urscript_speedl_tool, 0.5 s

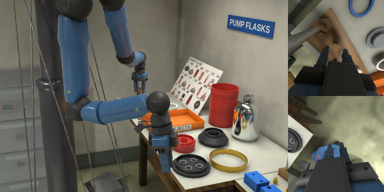R 87 570 932, 16 98 -6, -33 0 -94, 24. L -19 661 2004, 0 100 0, 90 0 -44, 43. Base. Camera 735, 1 33 94, 100 -2 0

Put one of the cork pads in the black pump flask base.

speedl(in_tool([0.000, 0.000, 0.000, 0.00, 0.00, 0.00]), a=5) # right
rq_move(191) # right
speedl(in_tool([-0.003, -0.002, 0.037, 0.00, 0.00, 0.00]), a=5) # left
rq_move(138) # left
set_base([0.000, 0.000, 0.000])
